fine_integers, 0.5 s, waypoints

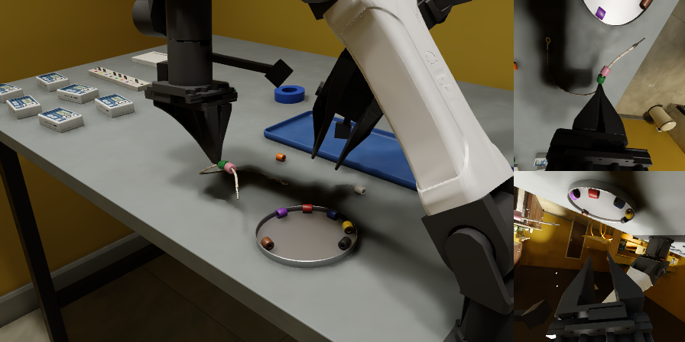R 290 230 94, -25 87 -43, -79 -44 -42, 27. L 437 271 69, -4 14 -99, -4 99 15, 0. Camera -32 698 358, 61 -65 -45, -75 -66 -5
28959,22997,9439,-19572,8266,8478,2695,43713,27121,6911,736,-30958,-2256,0

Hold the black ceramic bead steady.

26783,24117,7559,-19336,14358,10214,2964,45206,26540,7094,2443,-30747,-2381,0
